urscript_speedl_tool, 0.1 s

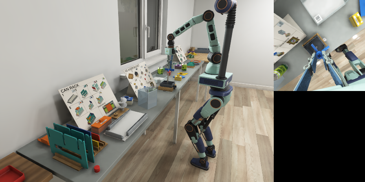R 322 391 1719, 0 100 0, 78 0 62, 21. Base. Camera 620, -1 35 94, 100 2 0

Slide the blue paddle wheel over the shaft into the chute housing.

speedl(in_tool([-0.007, -0.047, 0.073, 0.00, 0.00, 0.00]), a=5)
rq_move(254)
set_base([0.000, 0.000, 0.00])
